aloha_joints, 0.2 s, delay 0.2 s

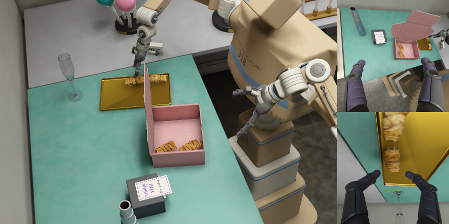R joints 102 72 -125 101 -54 -16 50, 397 -511 88, 31 -13 -94, 40 92 0, 57, tips 0 -37 146, 0 37 146. L joints 125 67 -56 138 -84 35 -110, 308 238 452, 48 -47 -74, -42 -87 27, 126, tips 0 75 146, 0 -74 147. Torso joints 604. Base. Camera 902 1130 1628, -25 -63 -73, -90 44 -7
[2.185, 1.169, -0.976, 2.413, -1.468, 0.603, -1.924, 1.00, 0.000, 0.075, 0.146, 0.000, -0.074, 0.147, 1.783, 1.248, -2.177, 1.764, -0.937, -0.279, 0.868, 0.45, 0.000, -0.037, 0.146, 0.000, 0.037, 0.146, 0.604, 0.000, 0.000, 0.000]

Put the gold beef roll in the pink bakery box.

[2.186, 1.169, -0.975, 2.414, -1.468, 0.604, -1.923, 1.00, 0.000, 0.075, 0.146, 0.000, -0.074, 0.147, 1.747, 1.240, -2.182, 1.743, -0.887, -0.290, 0.853, 0.46, 0.000, -0.037, 0.146, 0.000, 0.037, 0.146, 0.604, 0.000, 0.000, 0.000]
